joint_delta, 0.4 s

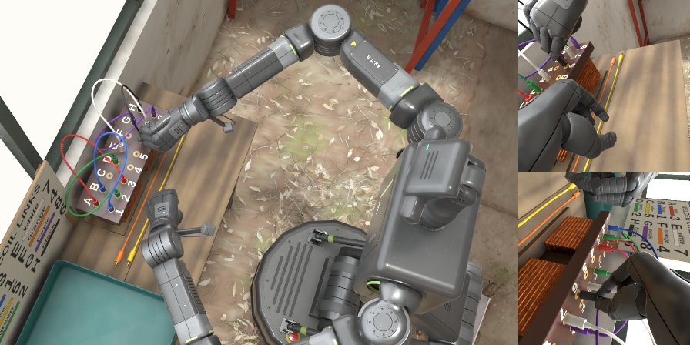R joints 92 33 -101 86 57 -18 -29, 657 -60 166, 80 -1 -60, 3 100 2, 0, tips 13 41 125, 16 57 127, 6 45 63, -10 43 56, -22 42 51. L joints 72 39 -77 88 95 -46 -14, 523 65 97, -10 -23 -97, -55 82 -14, 8, tips 15 -31 124, 15 -63 125, 7 -44 74, -10 -40 66, -22 -39 60. Torso joints 257. Base. Camera 341 439 1509, 1 -35 -94, -94 -32 10

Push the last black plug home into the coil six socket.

R491502498503492493504500t505524490i505473488m500500500r500500500l500500500 L501499500499501499500501t501500500i500500500m500501500r500500500l500500500 B500500500
